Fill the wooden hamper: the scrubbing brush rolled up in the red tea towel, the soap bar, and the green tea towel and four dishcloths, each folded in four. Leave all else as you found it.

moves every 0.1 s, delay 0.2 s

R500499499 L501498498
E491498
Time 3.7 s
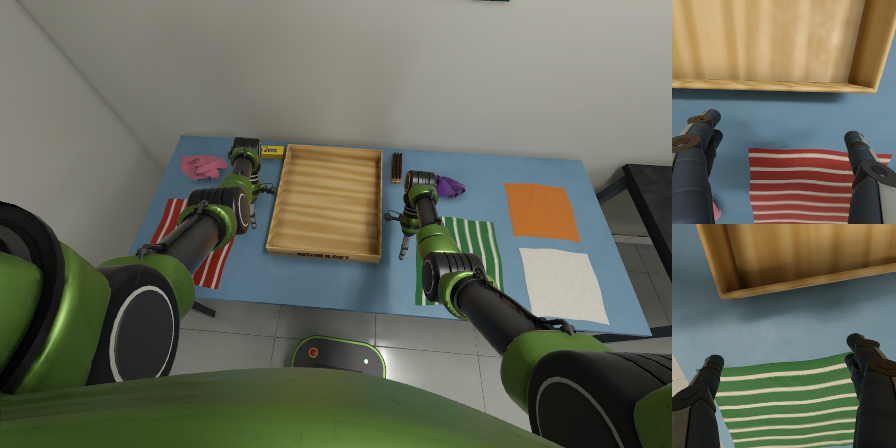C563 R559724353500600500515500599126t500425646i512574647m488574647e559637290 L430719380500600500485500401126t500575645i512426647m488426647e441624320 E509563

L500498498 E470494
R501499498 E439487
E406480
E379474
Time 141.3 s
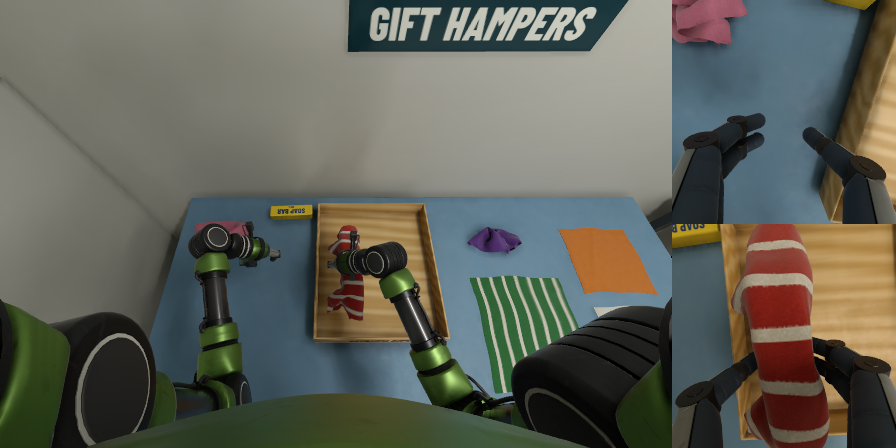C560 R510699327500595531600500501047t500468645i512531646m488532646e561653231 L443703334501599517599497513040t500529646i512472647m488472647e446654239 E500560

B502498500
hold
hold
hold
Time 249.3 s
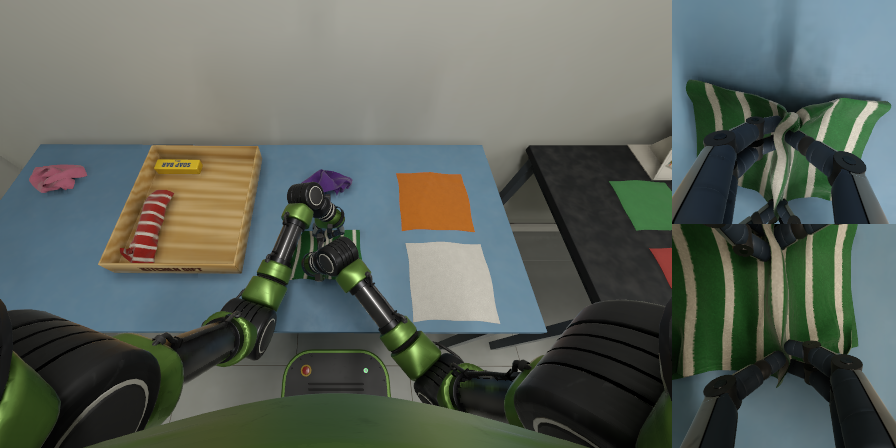C560 R493706327516596524599483501000t500493643i512509645m488509645e555654246 L493706357492600501600508501001t500508643i512491645m488490645e454649273 E500560

R500484499502500504500 L499485499502500498500
R501484499502500503500 L500484499502500498500
R500484499502500503500t500507497 L500484499502500498500i500506498
R500484499501500503500 L500483499502500498500
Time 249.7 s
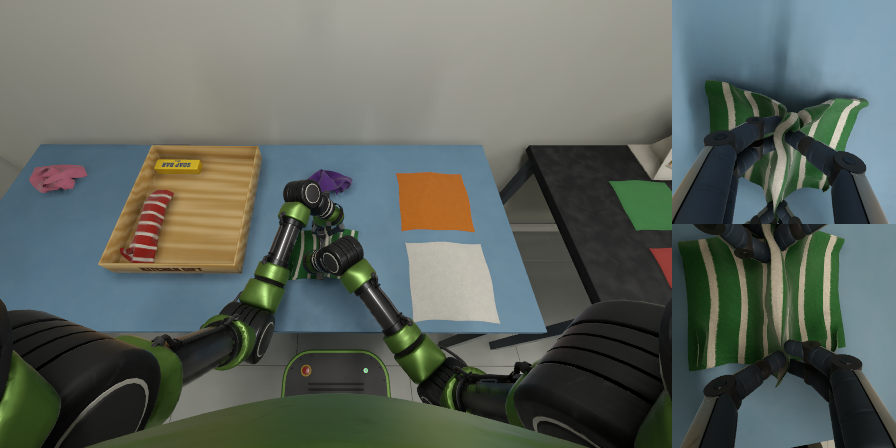C560 R493701327512596526599488500000t500493643i512509645m488508645e556654244 L493701357494600504600506501001t500508643i512491645m488490645e453650272 E500560

R500483499501500503500 L499483499502500498500
R501482499502500503500 L499482499502500498500
R501482499502500503500 L500482499502500498500
R500482499502499504500 L500482499502500498500
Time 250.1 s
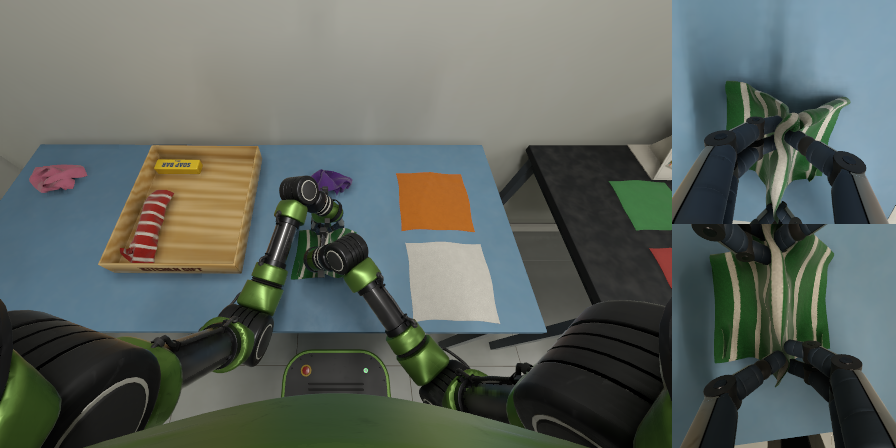C560 R493695327508596528600492500000t500493643i512509645m488508645e557654243 L493695357497600506600503501000t500508643i512491645m488491645e453650271 E500560

R500482499502499504500 L500481499502500498500
R500482498 L500482499502500498500
R500487499501500502500 L500487499
hold
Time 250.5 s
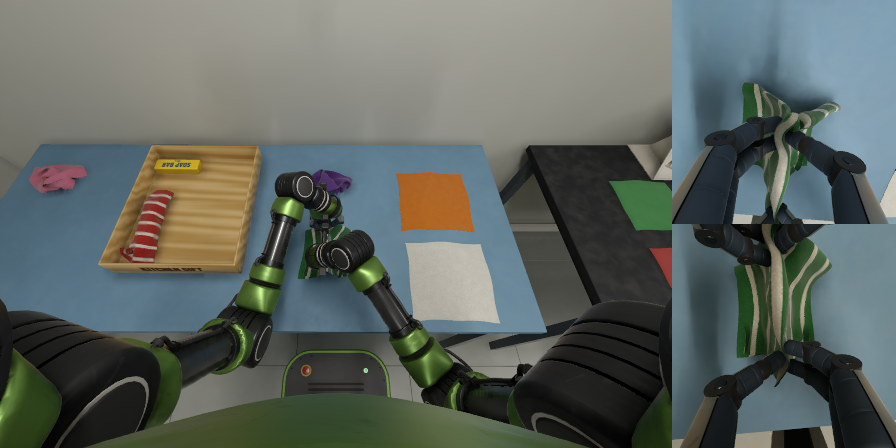C560 R493688327503595530600497501000t500493643i512509645m488508645e558654242 L493688357500600509600500501000t500508643i512491645m488491645e452650270 E500560

R500498499
Lm500506498
hold
hold
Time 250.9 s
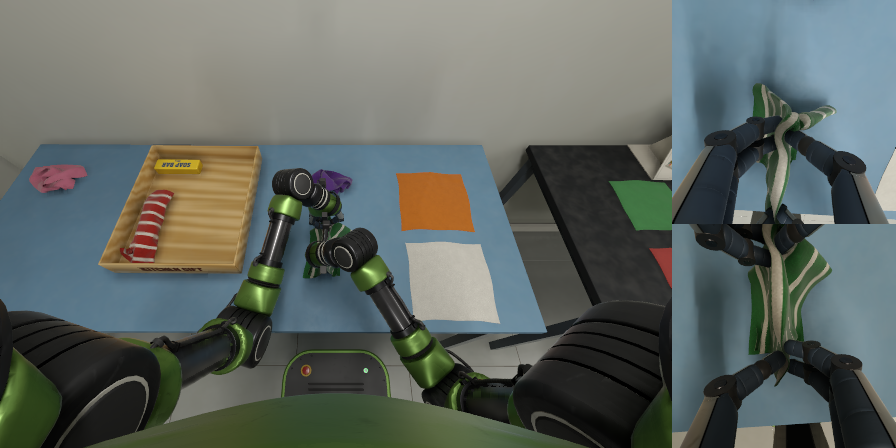C560 R493685327501595531600498501000t500493643i512509645m488508645e558654242 L493685357501599510600499501000t500508643i512491645m488491645e452650270 E500560

hold
R500496499e500496501 L500496499e500496501
R500489499e500490501 L500489499e500490501
R500481499e499482501 L500481499e500482501
R500474499e499477501 L500473499e500477501
R500469499e499475502 L500469499e501474502
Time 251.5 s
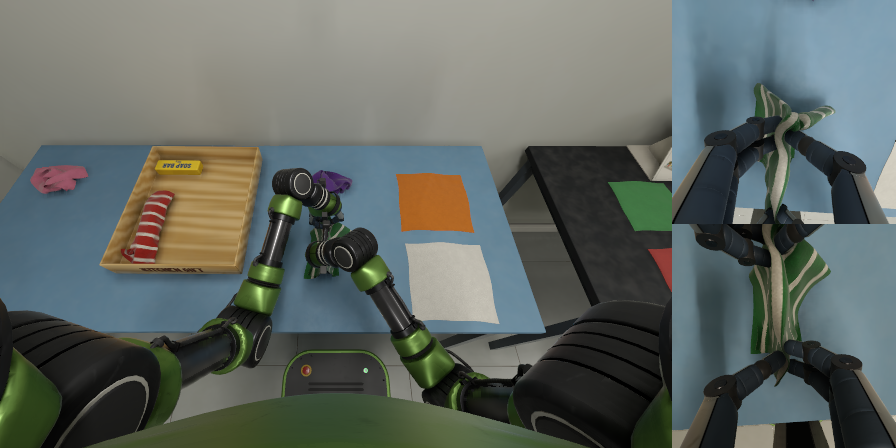C560 R493685327501595531600498501000t500493643i512509645m488508645e558655242 L493685357501600510600499501000t500508643i512491645m488491645e452651270 E500560

R500469499e499475502 L500470499e501474502
R500473499e499475501 L500473500e500475501
R500476499e500475500 L500476500e500475501
R500476499e500475500 L500476499e500475500
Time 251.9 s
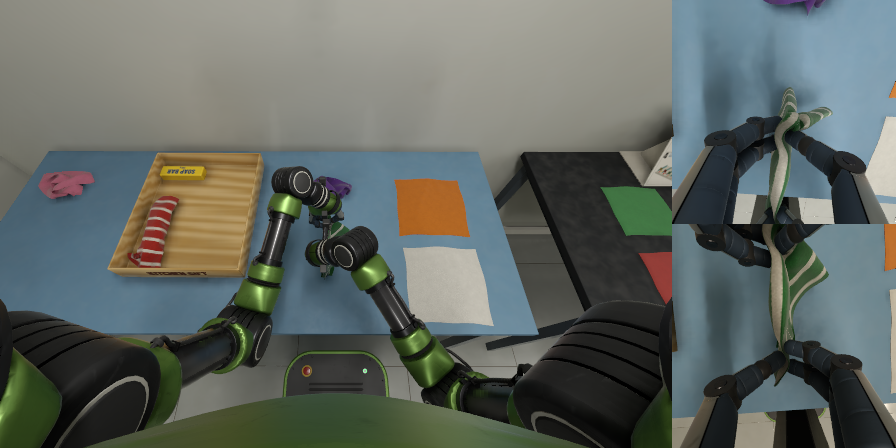C560 R493683327501595531600498501000t500493643i512509645m488508645e557655242 L493683357501599510600499501000t500508643i512491645m488491645e452651270 E500560

R500475498e500475500 L500475499e500475500
R500475498e500475500 L500475499e500475500
R500477498e500475500 L500476499e500475500
R500482499e501476499 L500482499e500476499
